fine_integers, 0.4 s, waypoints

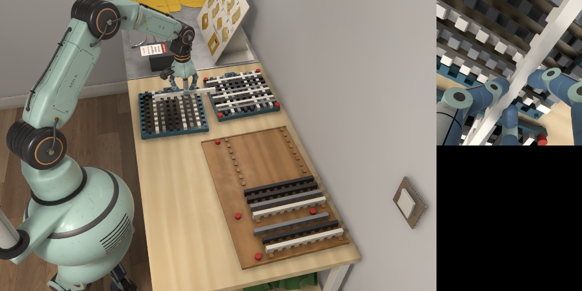R -85 -588 86, 0 0 -100, 69 -72 0, 27, tips 0 -8 148, 24 15 148, -24 15 148. Base. Camera -852 399 1073, 37 -59 -72, -85 -53 0
-8492,-58758,8644,29120,11699,-54,2722,0,-838,14786,2356,1494,14762,-2428,1501,14775,0,0,0

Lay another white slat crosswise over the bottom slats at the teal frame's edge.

-700,-59479,7466,29220,11502,-18,1259,0,101,14325,1970,869,14586,-2087,961,14655,9,-16,6
